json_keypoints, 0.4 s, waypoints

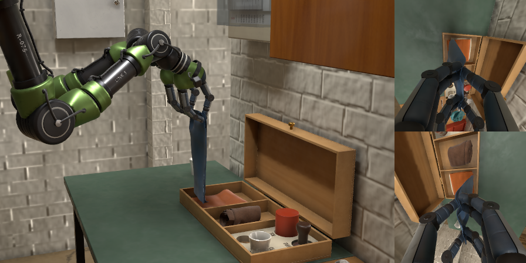R 598 -53 307, 30 4 -95, -95 -1 -30, 0, tips 0 -8 146, 12 6 147, -12 7 148. L 592 41 307, 31 -3 -95, 95 0 31, 0, tips 0 7 146, 12 -5 147, -12 -5 147. Base. Camera 91 -1365 586, 35 91 -23, 94 -35 0
{"right": {"points": [562.0, -57.4, 420.9, 608.0, -52.6, 309.7, 589.0, -52.7, 303.6], "thumb": [0.0, -8.0, 146.4], "index": [11.5, 5.6, 147.1], "middle": [-11.5, 6.8, 148.0]}, "left": {"points": [555.3, 44.5, 421.3, 601.9, 40.7, 310.3, 582.9, 40.7, 304.1], "thumb": [0.0, 6.8, 145.7], "index": [11.5, -5.4, 147.2], "middle": [-11.5, -4.6, 147.2]}, "base": [0.0, 0.0, 0.000]}

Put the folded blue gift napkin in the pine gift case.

{"right": {"points": [684.8, -60.1, 327.0, 734.3, -55.3, 217.3, 715.0, -55.5, 210.5], "thumb": [0.0, 19.2, 130.6], "index": [11.5, -15.3, 136.4], "middle": [-11.5, -15.9, 136.1]}, "left": {"points": [682.9, 48.6, 326.7, 732.9, 44.5, 217.1, 713.6, 44.4, 210.3], "thumb": [0.0, -19.1, 130.0], "index": [11.5, 14.7, 136.3], "middle": [-11.5, 15.8, 135.6]}, "base": [0.1, 0.0, 0.000]}
